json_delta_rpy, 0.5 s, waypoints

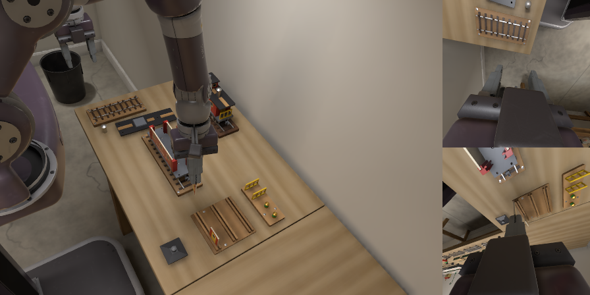R 382 -167 932, -8 -25 -97, 96 -29 0, 2. L 285 326 972, 0 -1 -100, -100 1 0, 57. Base. Camera 128 -558 1563, 42 52 -75, 84 -54 10

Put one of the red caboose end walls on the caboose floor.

{"right": {"position": {"x": 8.0, "y": 102.4, "z": 39.2}, "rotation": {"roll": 0.2, "pitch": 0.2, "yaw": -33.1}, "grip": 0.00}, "left": {"position": {"x": -0.1, "y": 0.1, "z": 0.0}, "rotation": {"roll": 0.0, "pitch": -0.1, "yaw": 0.0}}, "base": {"forward": -0.1, "left": 0.0, "turn_left": 0.0}}
